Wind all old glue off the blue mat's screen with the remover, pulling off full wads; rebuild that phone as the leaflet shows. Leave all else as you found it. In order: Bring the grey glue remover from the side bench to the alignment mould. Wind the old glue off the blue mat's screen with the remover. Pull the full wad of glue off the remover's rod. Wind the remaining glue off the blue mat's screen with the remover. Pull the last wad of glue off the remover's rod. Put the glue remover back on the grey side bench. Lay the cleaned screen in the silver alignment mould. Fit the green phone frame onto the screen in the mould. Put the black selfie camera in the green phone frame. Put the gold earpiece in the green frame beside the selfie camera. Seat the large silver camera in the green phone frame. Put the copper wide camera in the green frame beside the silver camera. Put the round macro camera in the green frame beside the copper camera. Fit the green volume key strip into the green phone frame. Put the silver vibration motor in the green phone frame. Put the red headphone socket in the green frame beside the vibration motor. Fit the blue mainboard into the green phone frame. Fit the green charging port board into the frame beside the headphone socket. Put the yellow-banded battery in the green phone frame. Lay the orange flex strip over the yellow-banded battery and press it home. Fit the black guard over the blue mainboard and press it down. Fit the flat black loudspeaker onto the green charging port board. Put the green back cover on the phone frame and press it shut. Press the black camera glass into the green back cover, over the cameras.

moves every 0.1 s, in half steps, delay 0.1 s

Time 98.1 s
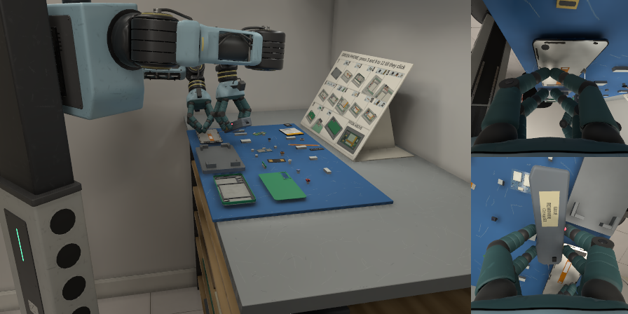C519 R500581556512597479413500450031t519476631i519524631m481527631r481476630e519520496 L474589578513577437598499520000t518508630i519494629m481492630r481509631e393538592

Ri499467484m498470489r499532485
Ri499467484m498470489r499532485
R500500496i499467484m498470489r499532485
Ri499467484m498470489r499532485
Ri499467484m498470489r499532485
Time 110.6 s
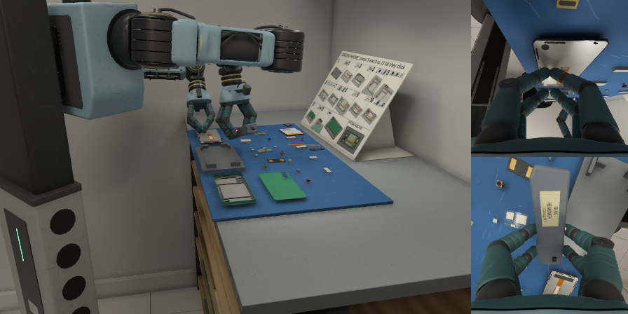C519 R504581538513597479413501450031t519476631i519524631m481527631r481476630e528519481 L474589578513577437598499520000t518508630i519494629m481492630r481509631e393538592

hold
hold
hold
hold
hold
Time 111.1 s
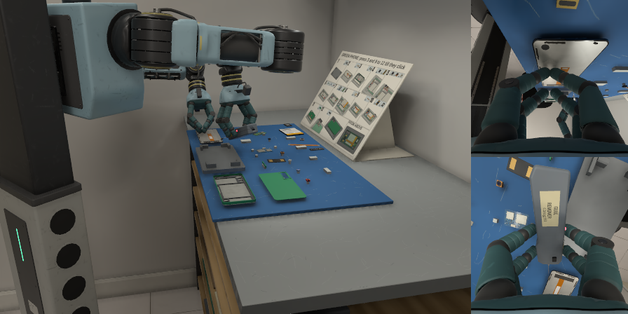C519 R504581538513597479413501450031t519476631i519524631m481527631r481476630e528519480 L474589578513577437598499520000t518508630i519494629m481492630r481509631e393538592

hold
hold
hold
hold
hold
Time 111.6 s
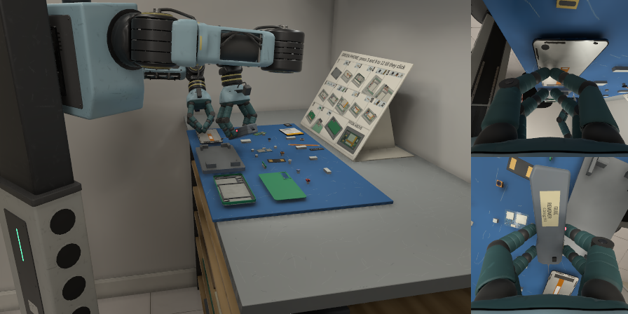C519 R504581538513597479413501450031t519476631i519524631m481527631r481476630e528519480 L474589578513577437598499520000t518508630i519494629m481492630r481509631e393538592

hold
hold
hold
hold
hold
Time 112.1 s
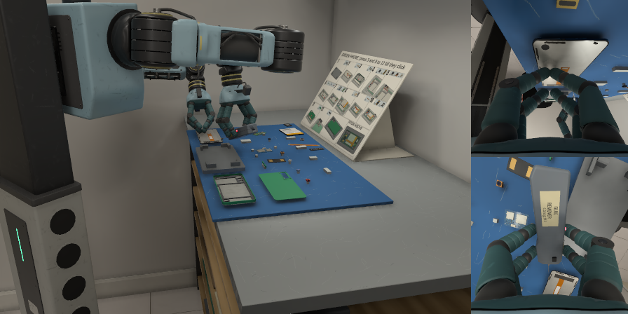C519 R504581538513597479413501450031t519476631i519524631m481527631r481476630e528519480 L474589578513577437598499520000t518508630i519494629m481492630r481509631e393538592

hold
hold
hold
hold
hold
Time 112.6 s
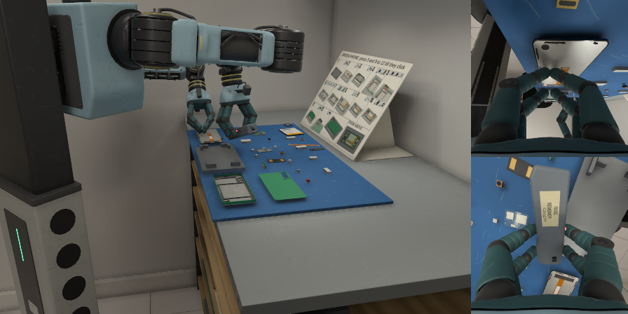C519 R504581538513597479413501450031t519476631i519524631m481527631r481476630e528519480 L474589578513577437598499520000t518508630i519494629m481492630r481509631e393538592

R499500498498498501500
hold
hold
hold
hold
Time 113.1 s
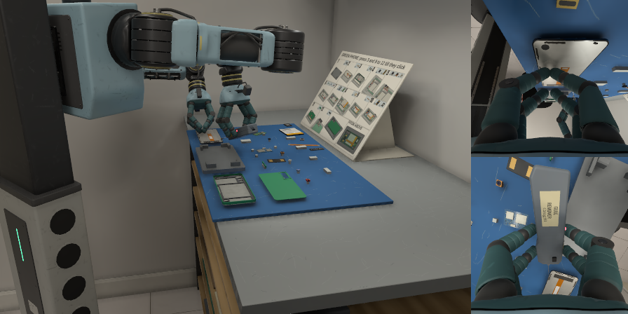C519 R504581538512597479414500450031t519476631i519524631m481527631r481476630e528519480 L474589578513577437598499520000t518508630i519494629m481492630r481509631e393538592

R498498496
hold
hold
R499500498
R499500498
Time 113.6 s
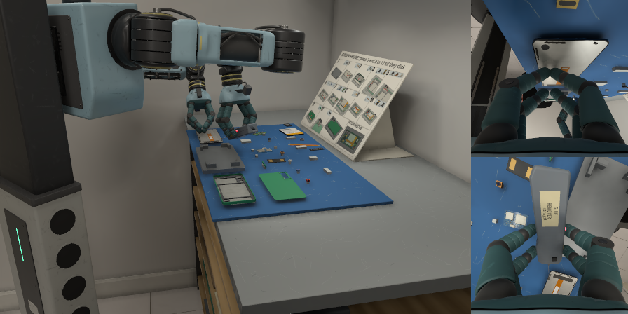C519 R504581538512597479414500449031t519476631i519524631m481527631r481476630e528519480 L474589578513577437598499520000t518508630i519494629m481492630r481509631e393538592

R500500496
hold
hold
hold
R499500498
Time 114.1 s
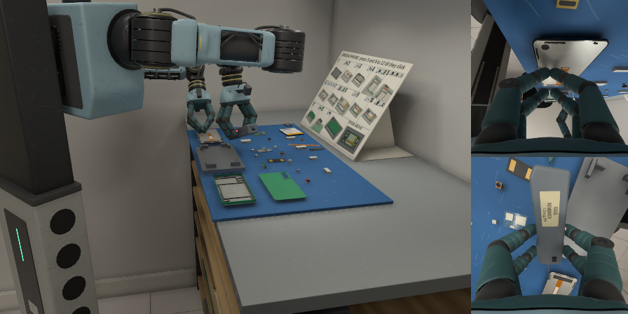C519 R504581537512597479414500449031t519476631i519524631m481527631r481476630e528519480 L474589578513577437598499520000t518508630i519494629m481492630r481509631e393538592

R500500496
hold
hold
hold
R498500496
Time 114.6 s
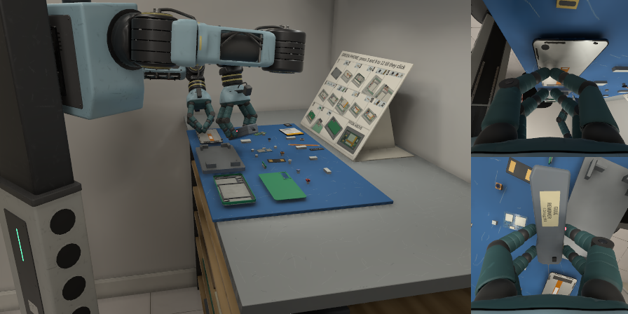C519 R504581537512597479414500449031t519476631i519524631m481527631r481476630e528519479 L474589578513577437598499520000t518508630i519494629m481492630r481509631e393538592

hold
R500500496
hold
hold
R499500498
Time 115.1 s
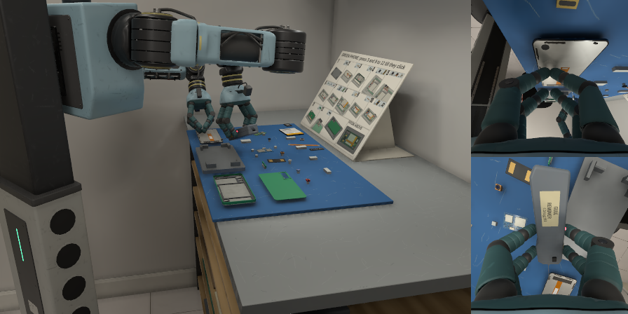C519 R504581536512597479414500450031t519476631i519524631m481527631r481476630e528519479 L474589578513577437598499520000t518508630i519494629m481492630r481509631e393538592

R498500496
hold
R500500496
hold
hold
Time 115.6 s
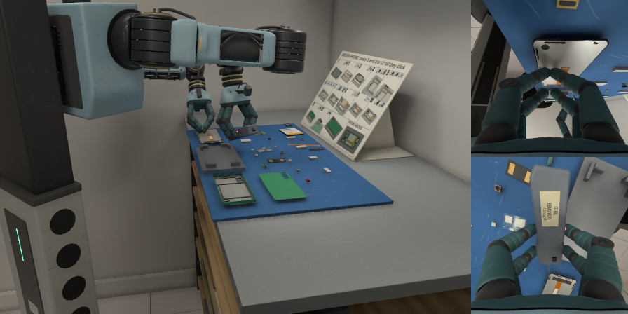C519 R504581536512597479414500450031t519476631i519524631m481527631r481476630e529519478 L474589578513577437598499520000t518508630i519494629m481492630r481509631e393538592

R499500498
R498500496
hold
R500498496
hold
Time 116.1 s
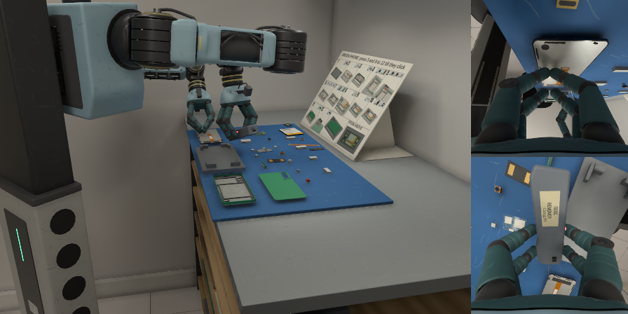C519 R504581536512597479414500450031t519476631i519524631m481527631r481476630e529519478 L474589578513577437598499520000t518508630i519494629m481492630r481509631e393538592

hold
R499500498
R498500496
hold
R500500496
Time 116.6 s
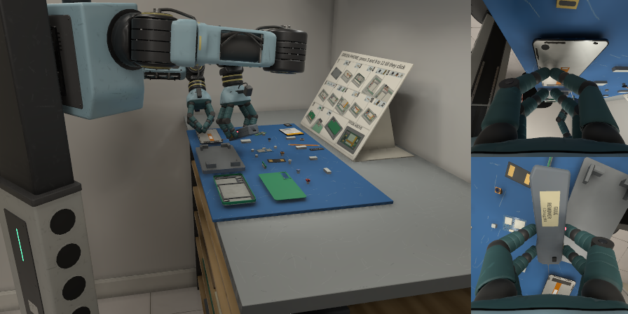C519 R504581535512597479414500449031t519476631i519524631m481527631r481476630e529519478 L474589578513577437598499520000t518508630i519494629m481492630r481509631e393538592

hold
hold
hold
R499500498
R500500496
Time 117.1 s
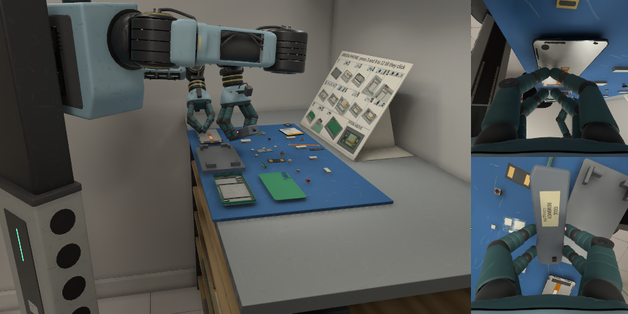C519 R505581535512597479414500449031t519476631i519524631m481527631r481476630e529519477 L474589578513577437598499520000t518508630i519494629m481492630r481509631e393538592

hold
hold
hold
R498498496
R496494495
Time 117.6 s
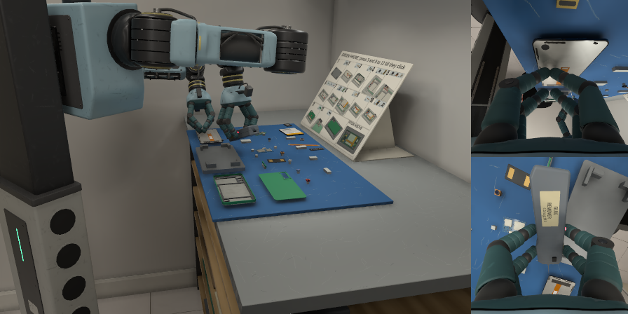C519 R505581534512597479414500450031t519476631i519524631m481527631r481476630e529519477 L474589578513577437598499520000t518508630i519494629m481492630r481509631e393538592

R495490494
R492490493
R491492491
R490498489
R492502488
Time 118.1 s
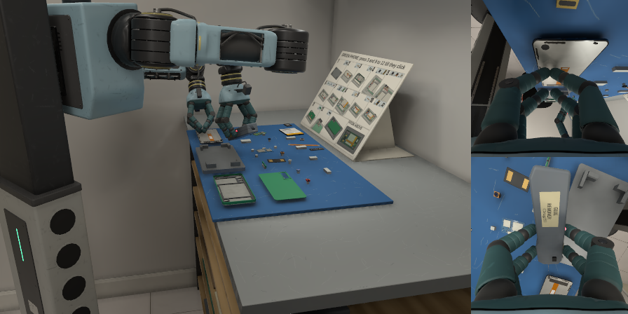C519 R504579533513597478414500449031t519476631i519524631m481527631r481476630e529519476 L474589578513577437598499520000t518508630i519494629m481492630r481509631e393538592

R493506490
R497508493
hold
hold
hold
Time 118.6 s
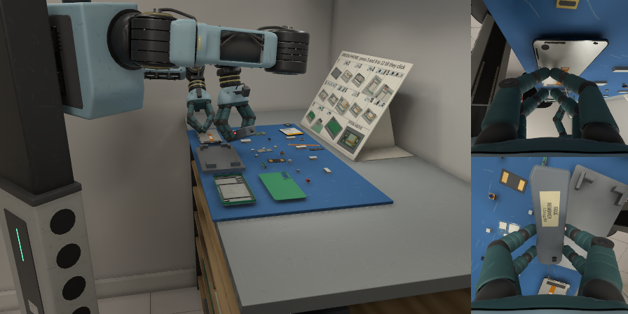C519 R503581531512597478414500449031t519476631i519524631m481527631r481476630e530519475 L474589578513577437598499520000t518508630i519494629m481492630r481509631e393538592

hold
hold
hold
hold
hold
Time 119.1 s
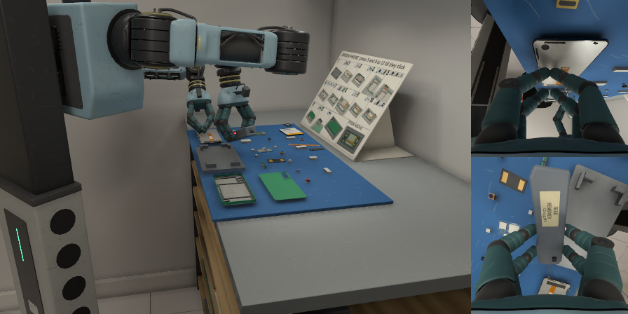C519 R503581531512597479414500449031t519476631i519524631m481527631r481476630e530519475 L474589578513577437598499520000t518508630i519494629m481492630r481509631e393538592

hold
hold
hold
hold
hold
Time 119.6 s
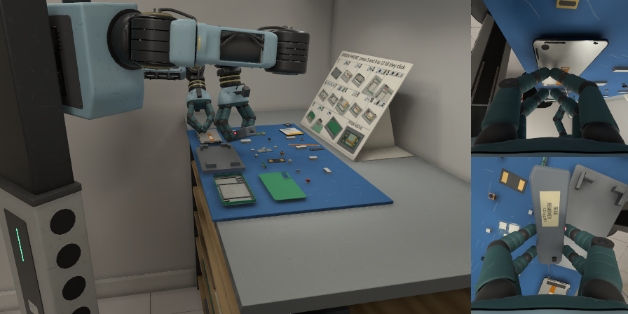C519 R503581531512597479414500449031t519476631i519524631m481527631r481476630e530519475 L474589578513577437598499520000t518508630i519494629m481492630r481509631e393538592

hold
hold
hold
hold
R500500500
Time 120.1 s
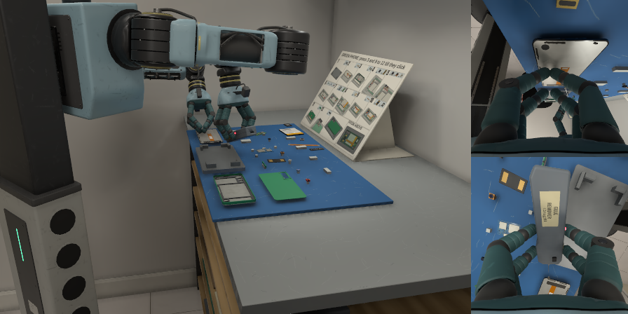C519 R503581531512597479414500449031t519476631i519524631m481527631r481476630e530519475 L474589578513577437598499520000t518508630i519494629m481492630r481509631e393538592

hold
hold
R500500500
hold
R497500499
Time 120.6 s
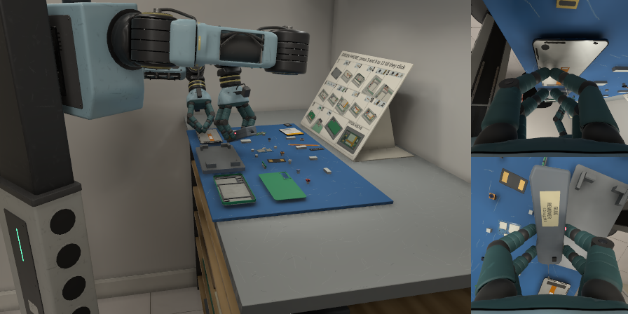C519 R503581531512597479414500449031t519476631i519524631m481527631r481476630e530519475 L474589578513577437598499520000t518508630i519494629m481492630r481509631e393538592

hold
hold
R497500499t499519493i501467483m501470488r501531486
R497500499i501467483m501470488r501531486
Ri501467483m501470488r501531486
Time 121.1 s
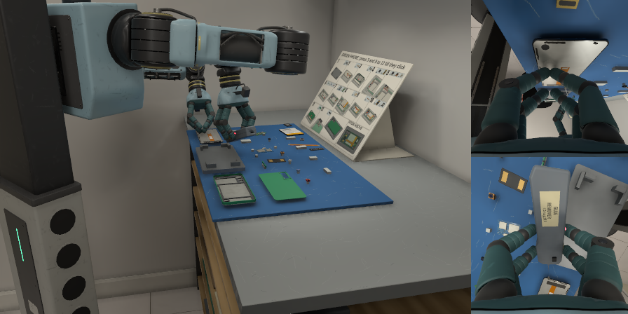C519 R503581531512597479414500450031t519476631i519524631m481527631r481476630e530519475 L474589578513577437598499520000t518508630i519494629m481492630r481509631e393538592

R496500500i501467483m501470488r501531486
Ri501467483m501470488r501531486
R495500498i501467483m501470488r501531486
Ri501467483m501470488r501531486
hold
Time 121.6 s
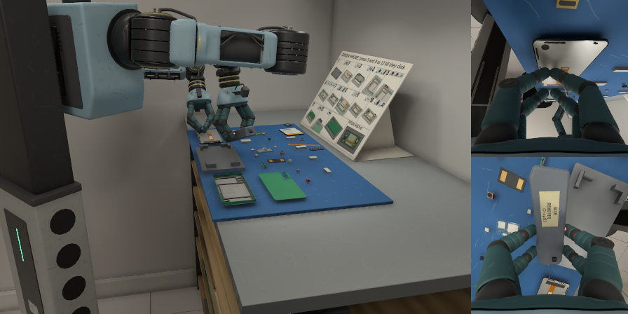C519 R502581531512597479414500450031t518476631i519524631m481527631r481476630e529520475 L474589578513577437598499520000t518508630i519494629m481492630r481509631e393538592

hold
R497500499
hold
R495500498
hold
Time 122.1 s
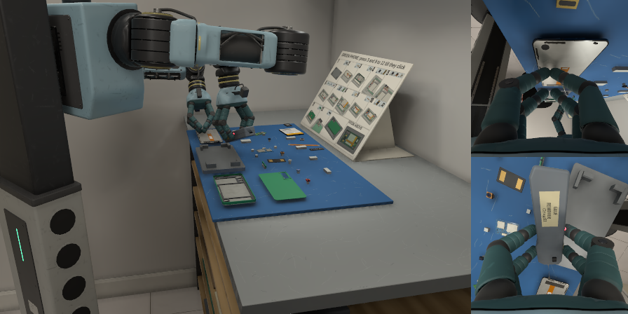C519 R502581531512597479414500450031t518476631i519524631m481527631r481476630e530520475 L474589578513577437598499520000t518508630i519494629m481492630r481509631e393538592

hold
R497498499
hold
R497500499
R497500499
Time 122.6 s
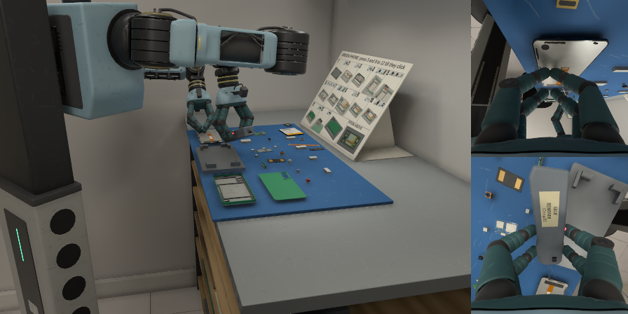C519 R501581531512597479414500449031t518476631i519524631m481527631r481476630e529520475 L474589578513577437598499520000t518508630i519494629m481492630r481509631e393538592

R496500500
hold
hold
R496500497
R496500497
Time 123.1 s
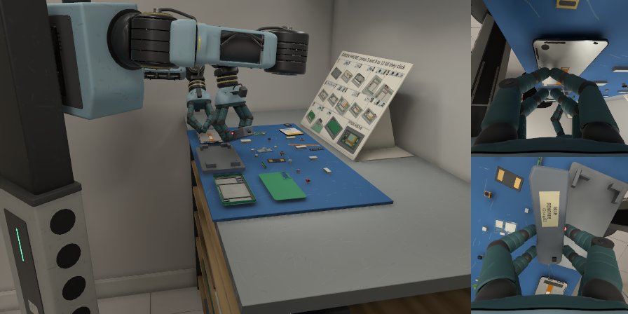C519 R501581531512597479414500449031t518476631i519524631m481527631r481476630e529520476 L474589578513577437598499520000t518508630i519494629m481492630r481509631e393538592

hold
R497500499
R497500499
R496500500
hold
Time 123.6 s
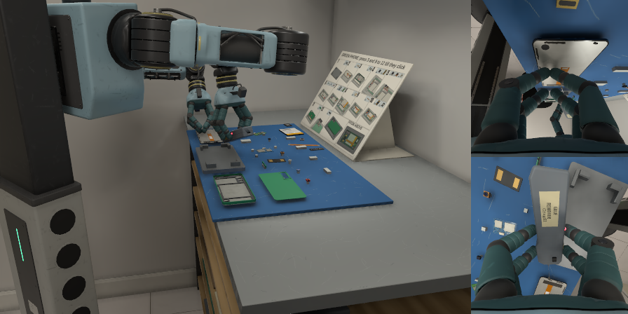C519 R500581531512597479414500450031t518476631i519524631m481527631r481476630e529520476 L474589578513577437598499520000t518508630i519494629m481492630r481509631e393538592

hold
R497500499
R496500497
hold
hold
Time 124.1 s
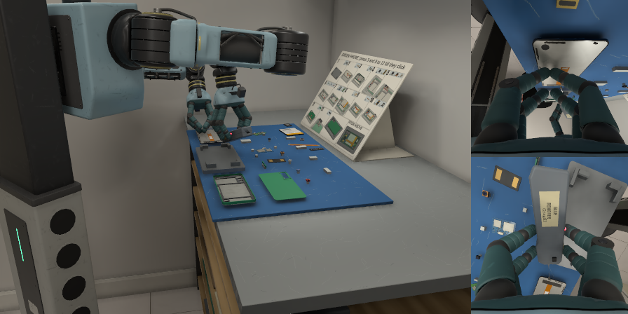C519 R500581531512597479414500449031t518476631i519524631m481527631r481476630e529520476 L474589578513577437598499520000t518508630i519494629m481492630r481509631e393538592

R497500499
hold
R496500500
hold
R495498498
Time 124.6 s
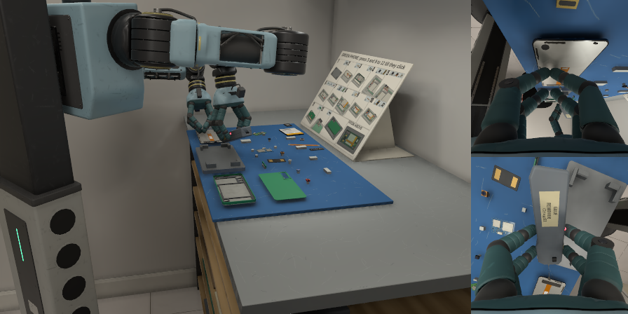C519 R500581531512597479414500450031t518476631i519524631m481527631r481476630e529520476 L474589578513577437598499520000t518508630i519494629m481492630r481509631e393538592

hold
hold
R497500499
R497500499
R496494500
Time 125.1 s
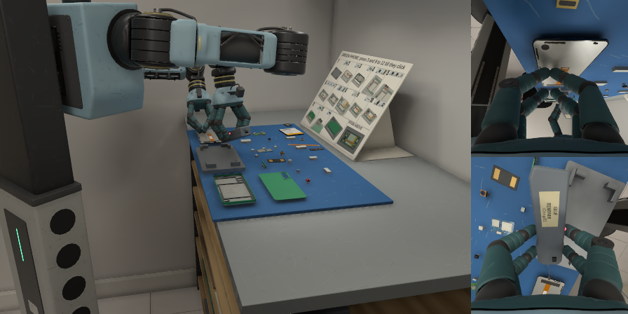C519 R499581531512597479414500449031t518476631i519524631m481527631r481476630e529520476 L474589578513577437598499520000t518508630i519494629m481492630r481509631e393538592

R496488500e499490507
R487478500e501486506
R479470497e497486512
R471466496e497488512
R471468494e497486512
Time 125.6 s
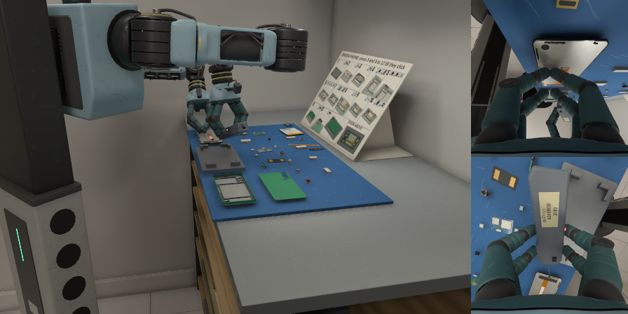C519 R497577531513597479414500449031t518476631i519524630m481527631r481476630e529518477 L474589578513577437598499520000t518507630i519494629m481492630r481509631e393538592

R478478495e499492507
R488488497
hold
hold
hold
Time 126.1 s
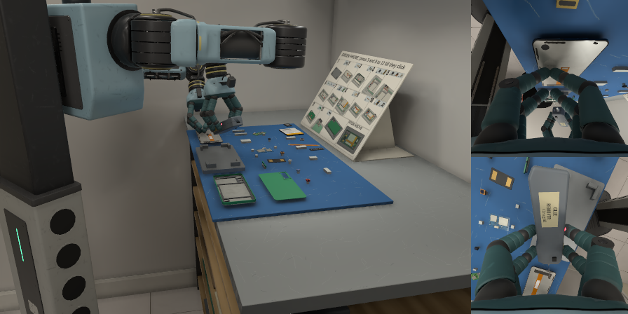C519 R494574530513597478414500449031t518476631i519524630m481527631r481476630e529517478 L474589578513577437598499520000t518507630i519494629m481492630r481509631e393538592

hold
hold
hold
hold
hold
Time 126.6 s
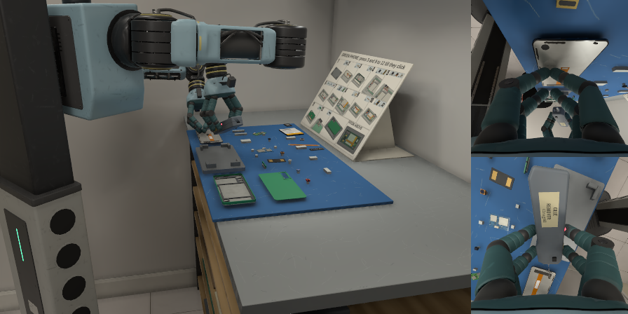C519 R494574530513597478414500449031t518476631i519524630m481527631r481476630e529517478 L474589578513577437598499520000t518507630i519494629m481492630r481509631e393538592

hold
hold
hold
hold
hold
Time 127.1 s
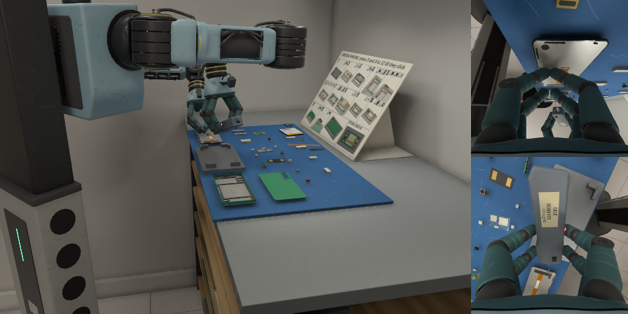C519 R494574530513597478414500449031t518476631i519524630m481527631r481476630e529517478 L474589578513577437598499520000t518507630i519494629m481492630r481509631e393538592

hold
hold
hold
hold
hold
